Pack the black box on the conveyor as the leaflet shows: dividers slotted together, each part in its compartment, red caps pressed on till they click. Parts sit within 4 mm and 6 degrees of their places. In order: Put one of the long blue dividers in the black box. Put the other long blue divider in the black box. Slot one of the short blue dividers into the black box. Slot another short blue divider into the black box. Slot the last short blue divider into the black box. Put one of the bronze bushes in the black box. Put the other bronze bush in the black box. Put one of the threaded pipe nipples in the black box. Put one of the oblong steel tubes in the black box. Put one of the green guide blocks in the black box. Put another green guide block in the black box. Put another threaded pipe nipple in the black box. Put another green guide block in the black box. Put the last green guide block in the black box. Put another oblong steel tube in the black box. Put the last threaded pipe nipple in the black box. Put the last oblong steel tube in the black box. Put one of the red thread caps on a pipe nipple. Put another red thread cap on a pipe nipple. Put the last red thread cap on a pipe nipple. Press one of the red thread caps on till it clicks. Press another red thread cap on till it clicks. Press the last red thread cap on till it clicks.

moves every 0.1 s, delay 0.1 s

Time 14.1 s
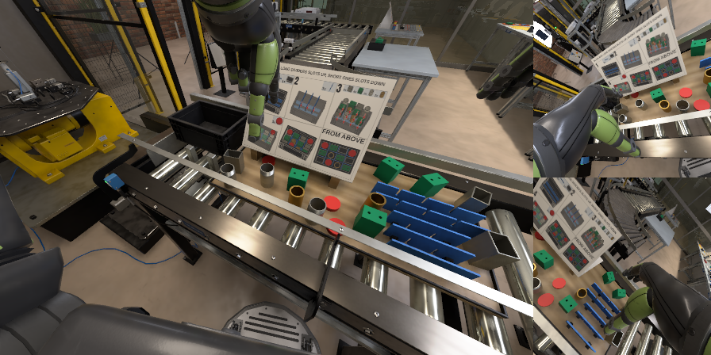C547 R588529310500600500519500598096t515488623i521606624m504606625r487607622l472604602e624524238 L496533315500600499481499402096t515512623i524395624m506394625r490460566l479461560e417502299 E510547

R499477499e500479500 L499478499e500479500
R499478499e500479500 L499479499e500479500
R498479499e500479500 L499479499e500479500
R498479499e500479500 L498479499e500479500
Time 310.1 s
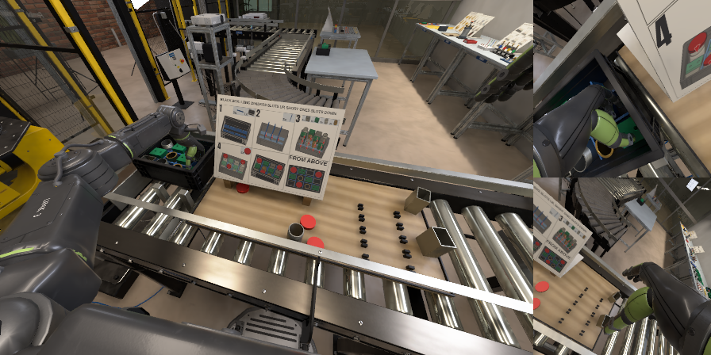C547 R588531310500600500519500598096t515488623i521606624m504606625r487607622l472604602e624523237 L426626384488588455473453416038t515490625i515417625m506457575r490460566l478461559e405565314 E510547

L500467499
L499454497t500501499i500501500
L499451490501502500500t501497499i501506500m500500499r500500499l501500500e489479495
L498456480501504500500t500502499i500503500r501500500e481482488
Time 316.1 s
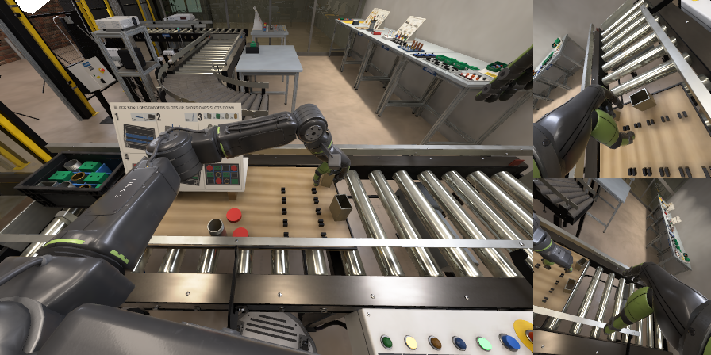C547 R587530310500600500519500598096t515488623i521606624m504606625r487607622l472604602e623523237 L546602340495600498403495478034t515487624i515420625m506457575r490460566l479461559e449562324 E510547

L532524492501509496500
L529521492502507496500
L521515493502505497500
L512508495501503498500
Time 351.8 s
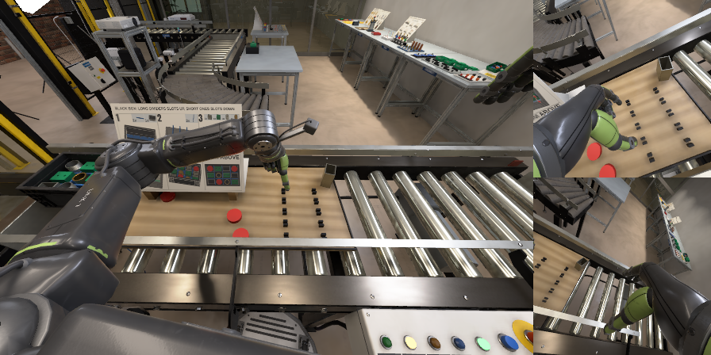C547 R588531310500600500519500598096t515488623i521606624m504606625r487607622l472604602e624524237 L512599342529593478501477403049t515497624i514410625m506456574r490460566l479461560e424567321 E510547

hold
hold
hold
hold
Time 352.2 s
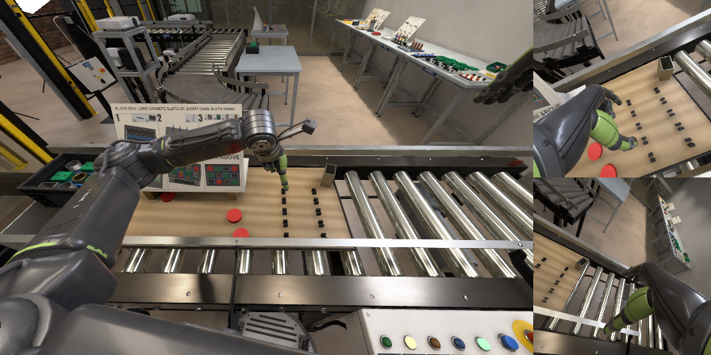C547 R588531310500600500519500598096t515488623i521606624m504606625r487607622l472604602e624524237 L511599343529593478501477403049t515497624i514410625m506456574r490460566l479461560e423567321 E510547

B500500497
B499503485
B498506468
B497509451
B497511442
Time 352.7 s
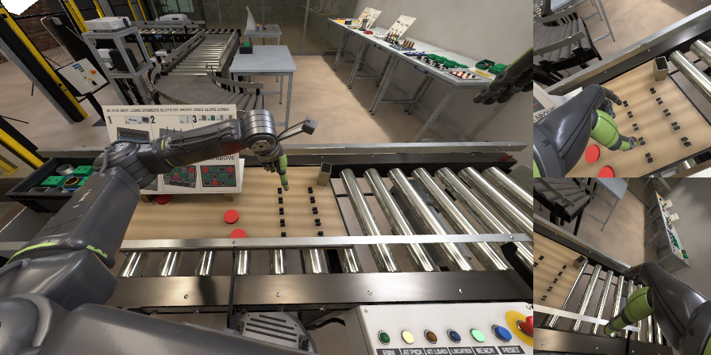C547 R588531310500600500519500598096t515488623i521606624m504606625r487607622l472604602e623524236 L511599343529593478501477403049t515497624i514410625m506456574r490460566l479461560e423567321 E510547

B497512440
B498510446
B498507459
B499504476
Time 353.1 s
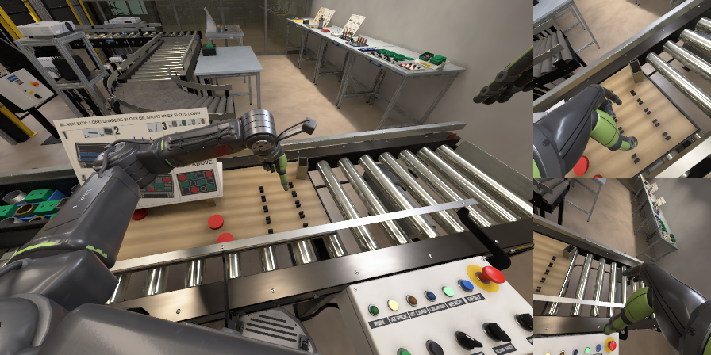C547 R587531310500600500519500598096t515488623i521606624m504606625r487607622l472604602e624524237 L511599343529593478501477403049t515497624i514410625m506456574r490460566l479461560e423567321 E510547

hold
hold
hold
hold
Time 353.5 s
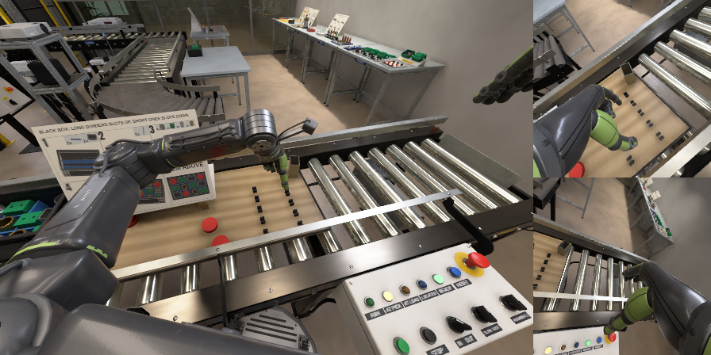C547 R588531310500600500519500598096t515488623i521606624m504606625r487607622l472604602e624524237 L512599343529593478501477403049t515497624i514410625m506456574r490460566l479461560e423567321 E510547

hold
L501501506501501500500
L504504515503501501500
L508509528505502501500
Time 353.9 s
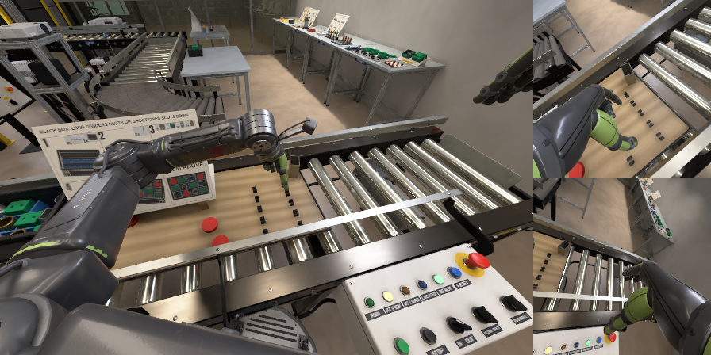C547 R588531310500600500519500598096t515488623i521606624m504606625r487607622l472604602e624524237 L512599344529593478500477403049t515497624i514410625m506456574r490460566l479461560e424567321 E510547

L512512539506503501500
L514514545507504502500
L515515547508504502500
L515515548509503501500e526500504
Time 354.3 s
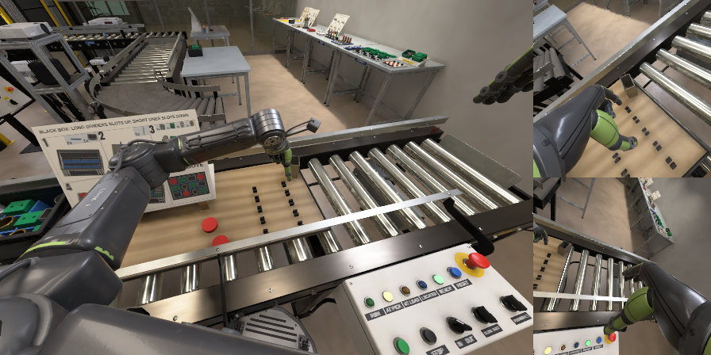C547 R588531310500600500519500598096t515488623i521606624m504606625r487607622l472604602e624524237 L517604359526595484496484401049t515497624i514410625m506456574r490460566l479461560e430568322 E510547

L514514548509503501500
L513512547509504502500
L512512541508503501500
L509509530506502501500
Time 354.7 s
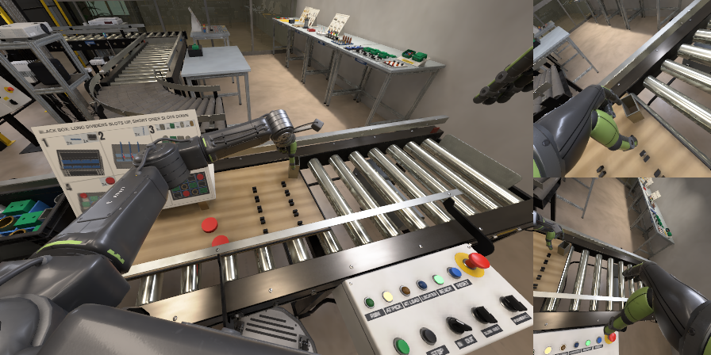C547 R588531310500600500519500598096t515488623i521606624m504606625r487607622l472604602e624524236 L523611377523597492492494401049t515497624i514410625m506456574r490460566l479461560e442569323 E510547

L505505518504501500500
L502501508
hold
L498498499501500500500
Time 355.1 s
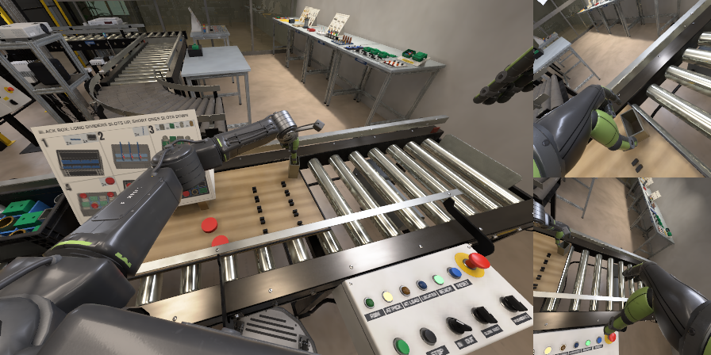C547 R587531309500600500519500598096t515488623i521606624m504606625r487607622l472604602e624524236 L527615389522598498489500401049t515497624i514410625m506456574r490460566l479461560e449569323 E510547

hold
L499500500
L500504499500499500500
L500509498499498500500
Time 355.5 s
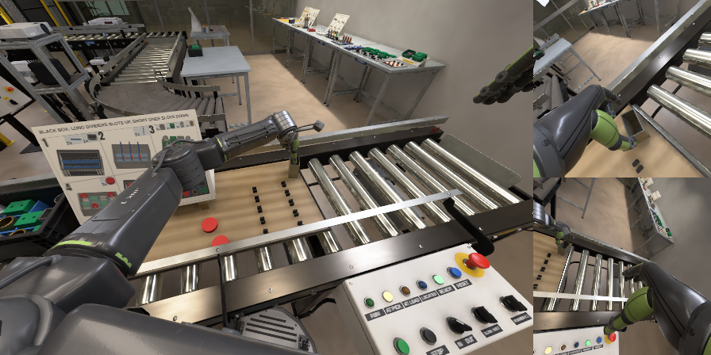C547 R587531310500600500519500598096t515488623i521606624m504606625r487607622l472604602e624524236 L527615389522598498489501401049t515497624i514410625m506456574r490460566l479461560e449569323 E510547

L500514498499498500500
L500516499499498500500
L500513499
L499507499
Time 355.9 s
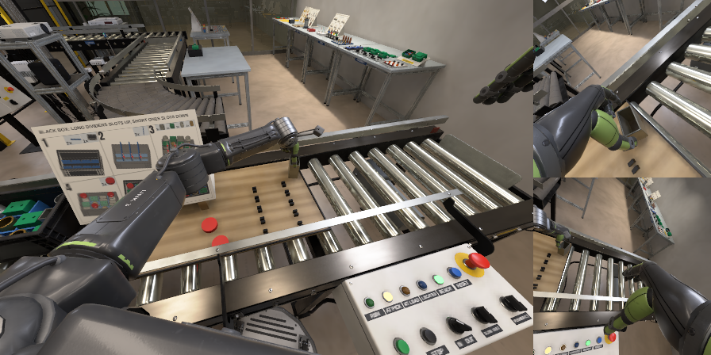C547 R587531310500600500519500598096t515488623i521606624m504606625r487607622l472604602e624524236 L528621389522598497492499400049t515497624i514410625m506456574r490460566l479461560e451572322 E510547

hold
L498500499
hold
Lt500494500i501506500
hold
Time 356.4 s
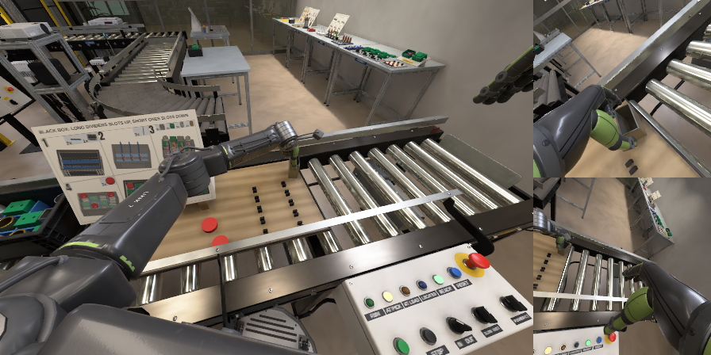C547 R587531310500600500519500598096t515488623i521606624m504606625r487607622l472604602e624524236 L528623389522598498492499400049t515497624i514410625m506456574r490460566l479461560e451573322 E510547

Lt499494500i500506500
Lt500495500i500506500
Lt500495500i500505500
Lt500495500i500505500
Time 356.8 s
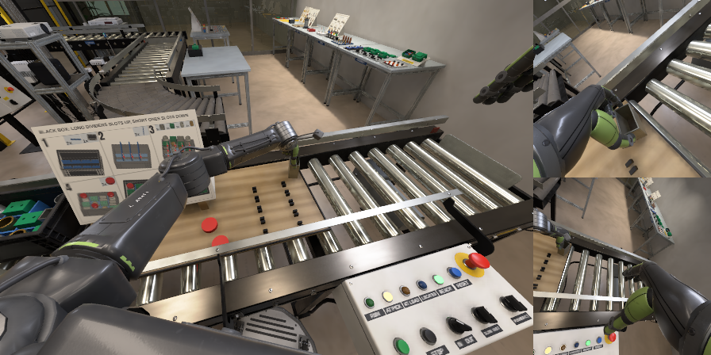C547 R587531310500600500519500598096t515488623i521606624m504606625r487607622l472604602e624524236 L528623389522598497492499400039t515491624i515417625m506456574r490460566l479461560e451573322 E510547

Li500505500
Lt500486499i501514499m500500497r500500497l500499498
Lt501477497i502523496l501500497
Lt502475497i503525496m500500497r500500497
Lt502474496i503526495m500500497r500500497l501500498
Lm500500497r500500497l500500498
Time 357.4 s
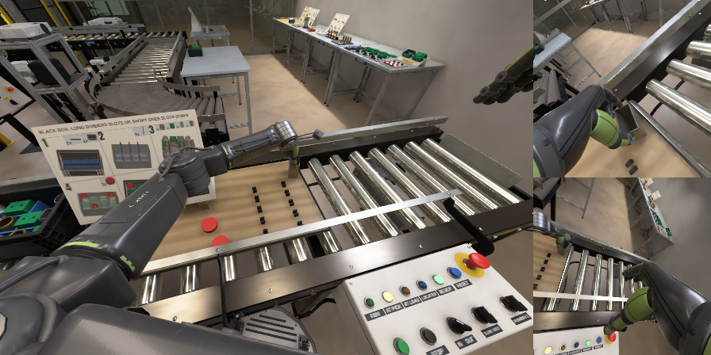C547 R587531310500600500519500598096t515488623i521606624m504606625r487607622l472604602e624524236 L528623389522598497492499400036t515488624i515419625m506456571r490460563l479461557e451573322 E510547

Lm500500497l500500498
Lm500500497r500500497l500500498
hold
L499498499m500500497r500499497l500499498
L499496499
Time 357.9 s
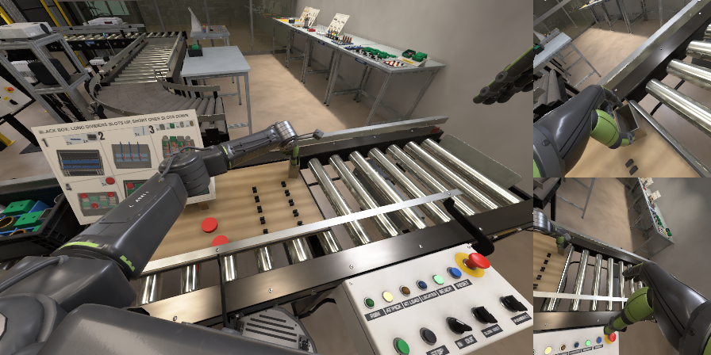C547 R587531310500600500519500598096t515488623i521606624m504606625r487607622l472604602e624524236 L528623389522598497492499400036t515488624i515419625m507456567r490460559l479461554e451573322 E510547

L499488499m500500497r500499498l500499498
L499476499e498486503
L498463499m500499498r499499498l500499499
L498451498
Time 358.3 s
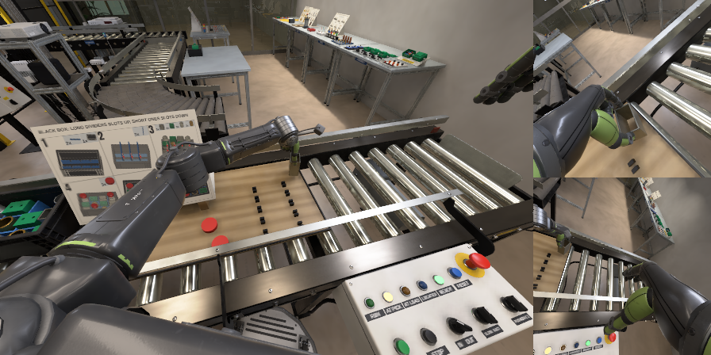C547 R587531309500600500519500598096t515488623i521606624m504606625r487607622l472604602e624524236 L527617389522598497492499400036t515488624i515420625m507456564r491459557l479459552e451571322 E510547

L496448491499498499500
L492455482497496499500
L487465471495494500500
L483473460492493499500e478488501
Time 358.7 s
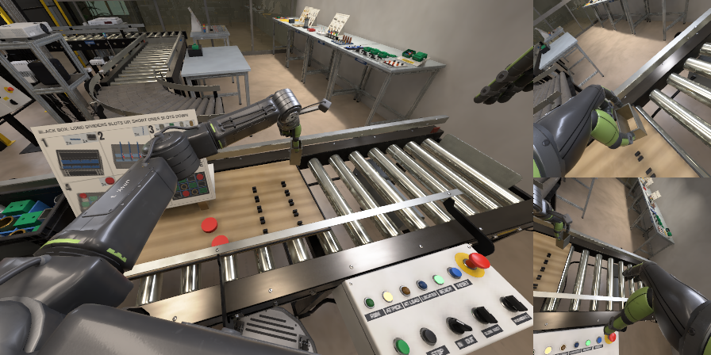C547 R587531309500600500519500598096t515488623i521606624m504606625r487607622l472604602e624524236 L525598384522597496496497400036t515488624i515420625m507455563r490458556l478459551e447562324 E510547

L481478453491491499500e477490500
L480480451491490499500e479494499
L481480451491491499500e483494499
L481481453491491500500e486493499
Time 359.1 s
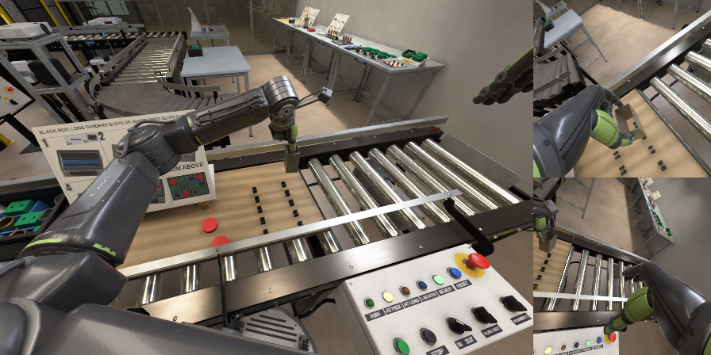C547 R587531309500600500519500598096t515488623i521606624m504606625r487607622l472604602e624524236 L518589365525596488509486401036t515488624i515420625m507455563r490458556l478459551e438559324 E510547

R499499499 L484484461492492500500e490495499
L488488472494495500500e493498499
L493493483496497500500e498497500
L496497493t503474496r500499499l500499499
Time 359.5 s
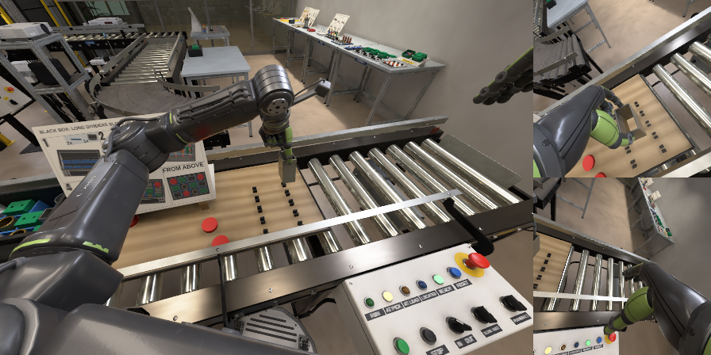C547 R588531310500600500519500598096t515488623i521606624m504606625r487607622l472604602e624524237 L512583350526595482518477404036t515488624i515420625m507455563r490458556l478459551e432557324 E510547

hold
hold
L499498499499500500500
hold
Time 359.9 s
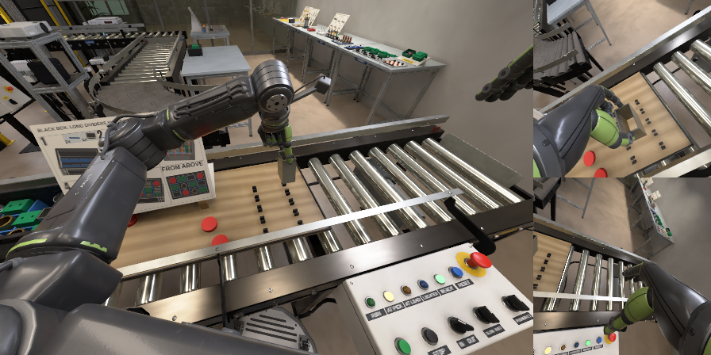C547 R588530310500600500519500598096t515488623i521606624m504606625r487607622l472604602e624523237 L512582349526595481519476405036t515488625i515419625m507455563r490457555l478458550e432555324 E510547

hold
B499503504
B497510518
B495521536
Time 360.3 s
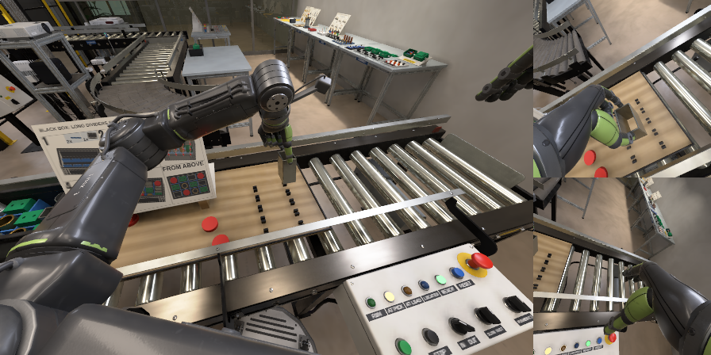C547 R587530310500600500519500598096t515488623i521606624m504606625r487607622l472604602e623523236 L512582349526595481519475405036t515488625i515419625m507455563r490457555l478458550e432555324 E510547

B492530551
B490534559
B489535561
B491531554
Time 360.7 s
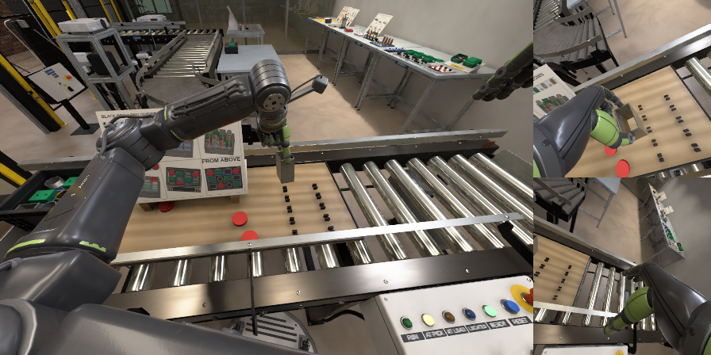C547 R586530310501600500519500598096t515488623i521606624m504606625r487607622l472604602e626522234 L510582349527594480519475405036t516488625i515419625m507455563r490457555l478458550e435555324 E510547

B493523540
B496512522
hold
hold
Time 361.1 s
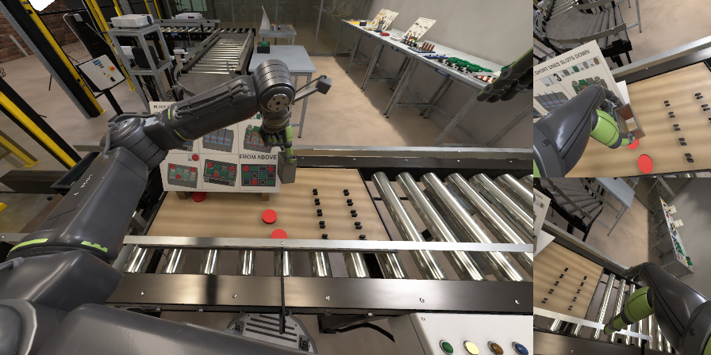C547 R588530309501600500519500598096t515488623i521606624m504606625r487607622l472604602e626523236 L513582349527594481519475405036t515488625i515419625m507455563r490457555l478458550e435555324 E510547

hold
hold
hold
hold
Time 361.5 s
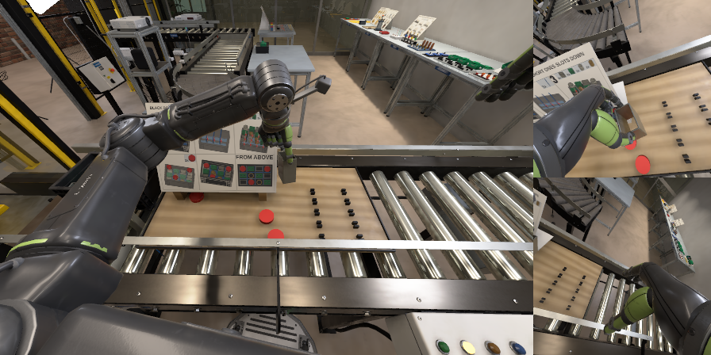C547 R587531310500600500519500598096t515488623i521606624m504606625r487607622l472604602e623523237 L512582349526595481519475405036t515488625i515419625m507455563r490457555l478458550e431555324 E510547

hold
hold
hold
L498498499
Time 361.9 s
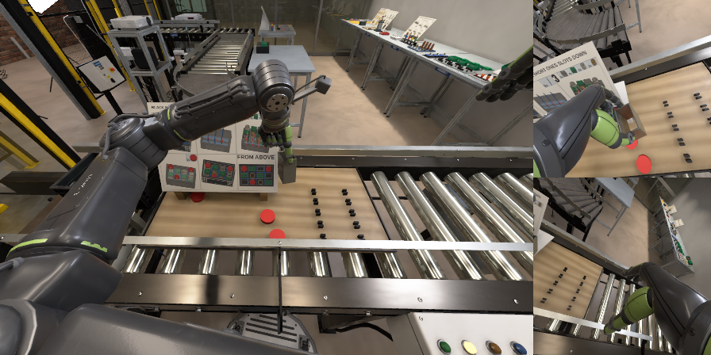C547 R588530310500600500519500598096t515488623i521606624m504606625r487607622l472604602e624523237 L512582349526595481519475405036t515488625i515419625m507455563r490457555l478458550e432555324 E510547

L490498498500498500500
L479498497500496500500
L465498495500493500500e470492494
L453498493499491500500e459491489
